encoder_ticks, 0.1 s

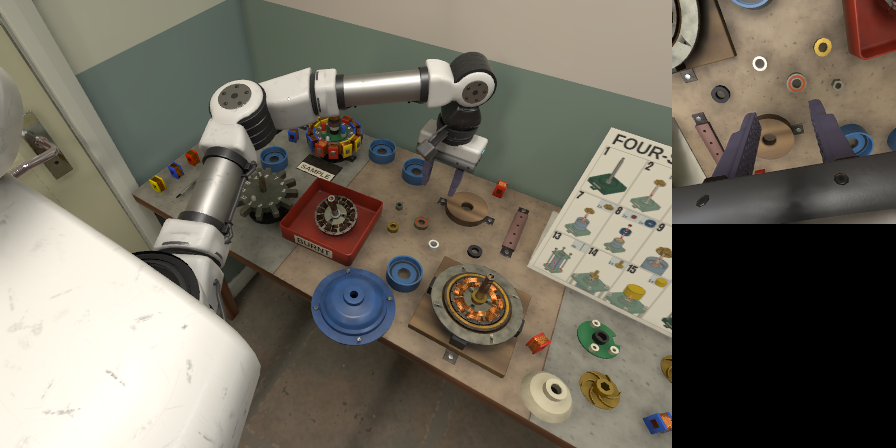R joints -28 102 84 87 77 97 121, 769 -154 961, -1 1 -100, 2 100 1, 46. Torso joints 574. Base. Camera 199 -266 1499, 54 34 -77, 53 -85 -1
1725,3213,3002,3041,2928,3157,3424,46,574,0,0,2048

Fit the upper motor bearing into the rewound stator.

1710,3176,3037,3036,2968,3123,3452,46,574,0,0,2048
